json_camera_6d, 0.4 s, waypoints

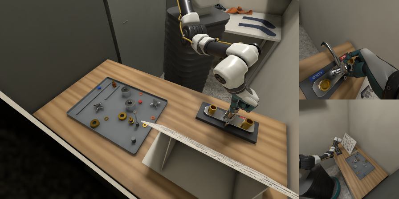R 360 32 569, 5 65 76, 99 5 -10, 8, tips -3 31 125, 33 63 125, 6 45 69, -10 42 62, -22 41 56. Base. Camera 589, -4 -65 -76
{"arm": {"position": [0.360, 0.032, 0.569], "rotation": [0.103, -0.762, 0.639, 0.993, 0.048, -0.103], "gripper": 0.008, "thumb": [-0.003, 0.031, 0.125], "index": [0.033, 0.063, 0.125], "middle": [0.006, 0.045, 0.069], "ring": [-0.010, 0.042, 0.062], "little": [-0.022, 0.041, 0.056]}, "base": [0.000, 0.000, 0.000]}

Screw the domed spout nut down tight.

{"arm": {"position": [0.360, 0.032, 0.570], "rotation": [0.103, -0.762, 0.639, 0.993, 0.048, -0.103], "gripper": 0.000, "thumb": [0.010, 0.040, 0.124], "index": [0.026, 0.053, 0.122], "middle": [0.006, 0.045, 0.068], "ring": [-0.010, 0.042, 0.062], "little": [-0.021, 0.041, 0.055]}, "base": [0.000, 0.000, 0.000]}
